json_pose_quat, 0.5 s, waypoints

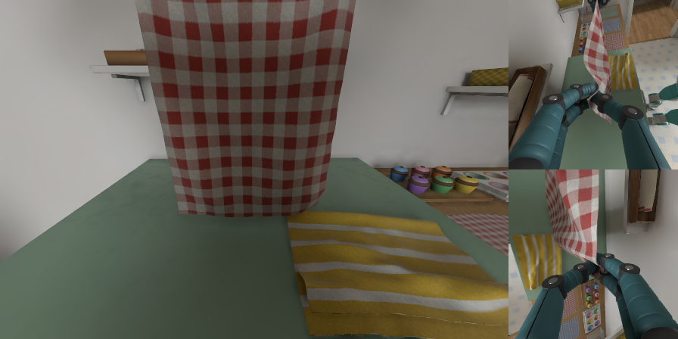R 490 -125 1279, 49 14 -86, 87 0 50, 0, tips 0 -4 144, 12 3 148, -12 0 147. L 491 130 1274, 18 -74 -65, -96 0 -27, 0, tips 0 4 145, 12 -5 147, -12 -4 147. Base. Head 0 26. Camera 200 0 1076, 90 0 -43, 0 -100 0
{"right": {"position": [0.490, -0.125, 1.279], "rotation": [0.135, 0.669, 0.694, 0.229], "gripper": 0.000, "thumb": [0.000, -0.004, 0.144], "index": [0.012, 0.003, 0.148], "middle": [-0.012, 0.000, 0.147]}, "left": {"position": [0.491, 0.130, 1.274], "rotation": [0.195, 0.605, -0.679, 0.369], "gripper": 0.000, "thumb": [0.000, 0.004, 0.145], "index": [0.012, -0.005, 0.147], "middle": [-0.012, -0.004, 0.147]}, "base": [0.000, 0.000, 0.000], "head": [-0.002, 0.450]}

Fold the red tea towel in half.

{"right": {"rotation": [0.135, 0.670, 0.693, 0.230], "thumb": [0.000, 0.018, 0.132], "index": [0.012, -0.017, 0.137], "middle": [-0.012, -0.016, 0.137]}, "left": {"thumb": [0.000, -0.019, 0.132], "index": [0.012, 0.012, 0.137], "middle": [-0.012, 0.015, 0.137]}}
